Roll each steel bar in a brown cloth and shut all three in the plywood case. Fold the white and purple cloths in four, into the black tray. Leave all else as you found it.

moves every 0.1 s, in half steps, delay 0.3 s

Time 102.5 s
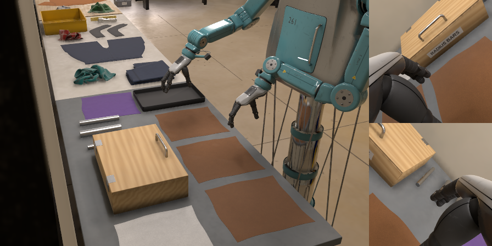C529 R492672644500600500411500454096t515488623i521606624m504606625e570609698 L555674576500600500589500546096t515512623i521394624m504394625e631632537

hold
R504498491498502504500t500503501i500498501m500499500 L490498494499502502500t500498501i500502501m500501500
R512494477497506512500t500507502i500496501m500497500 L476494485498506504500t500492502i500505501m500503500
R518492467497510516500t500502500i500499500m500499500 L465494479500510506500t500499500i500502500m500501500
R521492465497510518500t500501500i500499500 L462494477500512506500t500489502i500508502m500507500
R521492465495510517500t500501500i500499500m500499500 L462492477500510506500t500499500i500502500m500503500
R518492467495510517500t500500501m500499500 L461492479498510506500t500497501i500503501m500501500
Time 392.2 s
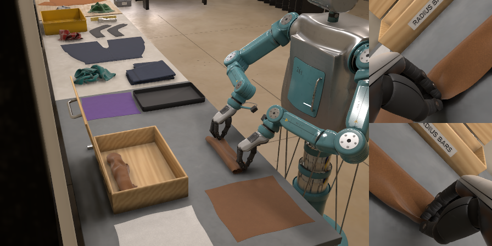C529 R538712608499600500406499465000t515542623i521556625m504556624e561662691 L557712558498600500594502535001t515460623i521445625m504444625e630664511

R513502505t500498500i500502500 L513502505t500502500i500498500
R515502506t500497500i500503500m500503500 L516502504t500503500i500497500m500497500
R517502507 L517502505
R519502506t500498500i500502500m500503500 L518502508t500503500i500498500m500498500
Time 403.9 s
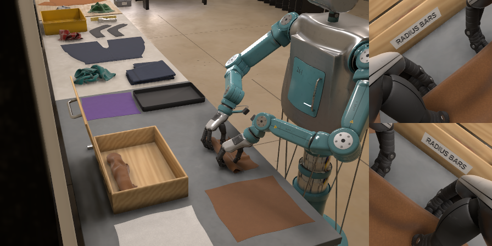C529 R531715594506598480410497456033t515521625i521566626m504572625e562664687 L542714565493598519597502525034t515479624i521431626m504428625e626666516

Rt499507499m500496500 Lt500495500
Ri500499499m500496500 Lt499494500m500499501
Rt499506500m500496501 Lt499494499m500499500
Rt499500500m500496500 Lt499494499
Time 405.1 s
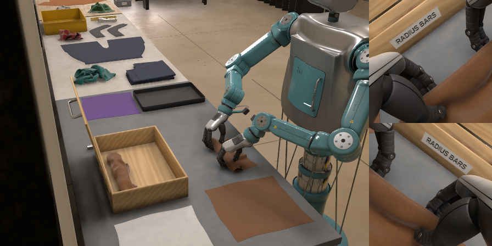C529 R531715594506598480410497456020t516530624i522565625m504563625e562664687 L542714566493598519597502525022t516470624i521432626m504433625e626666516

Rt503535485
hold
Li498526490
hold
hold
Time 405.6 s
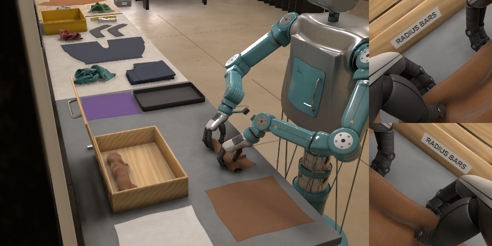C529 R531715594506598480410497457019t516530624i522565626m504563625e562664687 L542714565493598519597502525021t516468624i522431626m504433625e626666516

Ri498474490
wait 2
R501502503 L501502498
R501500503 L501500498
R499498502m501487495e493492501 L501498498
R499496502 L501496498e496494494
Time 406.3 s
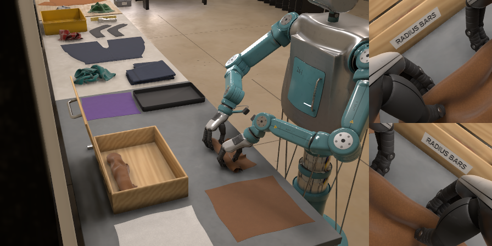C529 R531715594506598480410497456019t516530624i521565626m503563625e562664687 L542714566493598519597502524021t515468624i520431626m504433625e626666516

R499494502 L501494498e496492494
R500492500t503535484 L501492498
R499490502 L499490497
R499488502 L498488499
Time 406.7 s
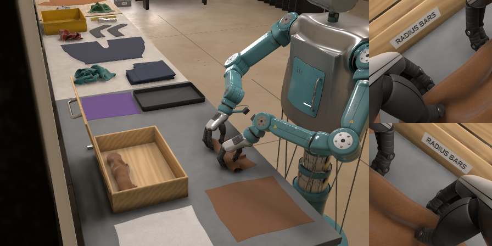C529 R531714594507598480410498456019t516530624i521566626m504563626e561663687 L542714566493598520597502524021t515468624i520431626m504433625e626665515

R497488501 L498486499
R497488501 L499486497
R500486500 L501486498
R500488500 L501488498
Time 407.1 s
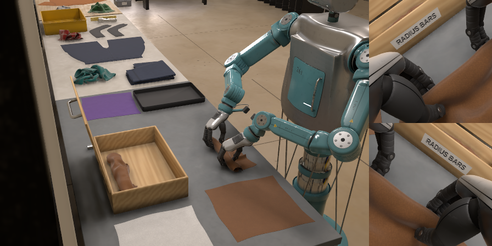C529 R532713594507598481410498456019t516531624i521566626m504563626e561663687 L542713566494598520597502524021t515468624i520431626m504433625e626664515

hold
hold
hold
hold
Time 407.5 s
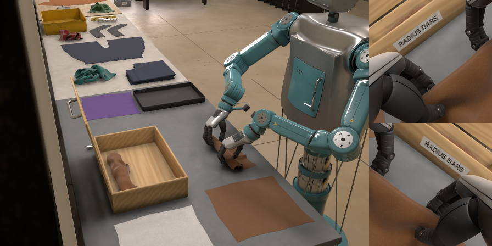C529 R531711594507598480410498456019t516531624i521566626m504564626e561662687 L542711566493598520597502525021t516468624i520431626m504433625e626664514

hold
hold
L500498500
hold
hold
hold
hold
hold
hold
hold
Lt504467485
Lm501512496
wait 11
R501492503 L500492500
R501488503 L500488500
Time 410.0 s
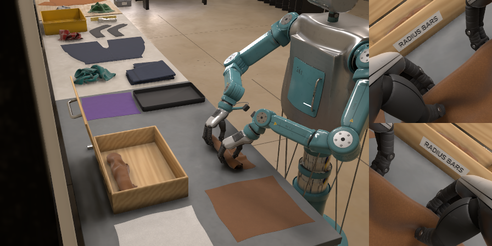C529 R531711594507598480410498456019t516531624i521566626m504564626e560662687 L542711566493598520597502525020t516468624i520432626m504433625e625664514

R499484502 L501482498
R500482500 L501482498
R500480500 L501480498
R499480502 L501480498
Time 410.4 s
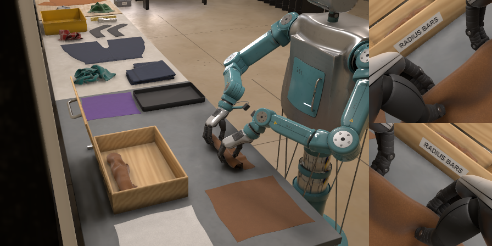C529 R531710594507598480410498456019t516531624i521566626m504563626e560662687 L542710566493598520597502524020t516468624i520432625m504434625e625664514

R499478502 L501476498
R499476502 L501474498
R499472502 L499472497
R497470501 L499470497
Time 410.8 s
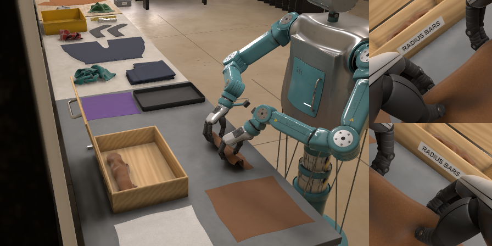C529 R531706594507598480410498456019t516531624i521565626m504564626e559660687 L542706566493598520597502524020t516468624i520432625m504434625e624662513

R497468501 L499468497
R498466499 L497468497
R496464500 L497464497
R496462500 L496460498i500525491
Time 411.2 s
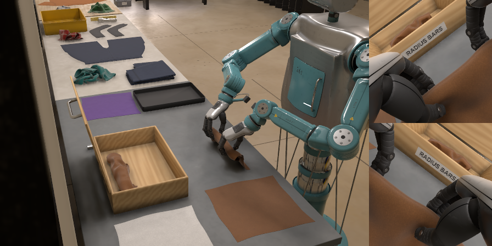C529 R531700594507598480410498456019t516531624i521565626m504564626e558659687 L542700566493598520597502524020t516468624i520433625m504434625e623661513

R496460500e485478500 L496458498e486480492
R496458500 L495458496m500511496e486478492
R494456500 L495456496t504466484e486480492
R494454498 L495452496i500525491e485480494
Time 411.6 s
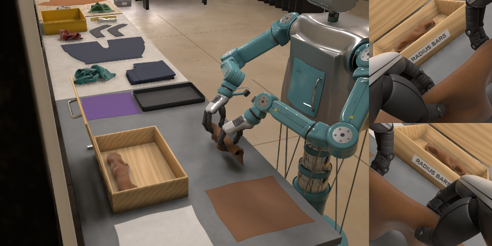C529 R530693593507598480410498456019t516531624i521565626m504564626e555655687 L541693565493598520597502524020t516468624i520433625m504434625e621658512

R494452500 L495450496
R494448500 L493448495
R494448500 L494448498t503465484m501511496
R494448500 L494448498
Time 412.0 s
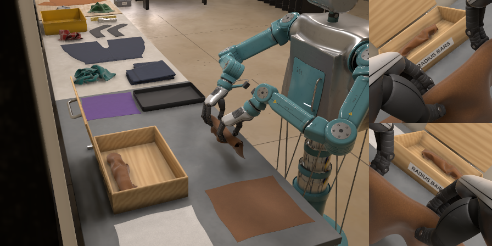C529 R529685593507598481410498456019t516531624i521565626m504564626e553652686 L540685565493598519597502524019t516468624i520433625m504435625e618655511

R496466498 L496466498
R498486499 L499486497i499526491
hold
Lt503465484i498526490
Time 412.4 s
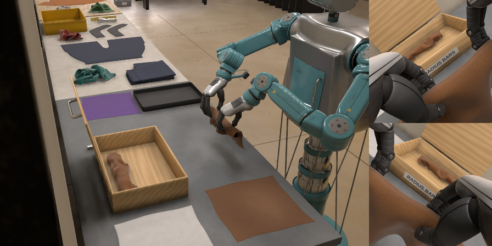C529 R528675593507598480410498456019t516531624i521565626m504564626e550648684 L538675564493598520597502525019t516468624i521433626m504435625e615650510

Lm500512496
hold
hold
Lm500512495
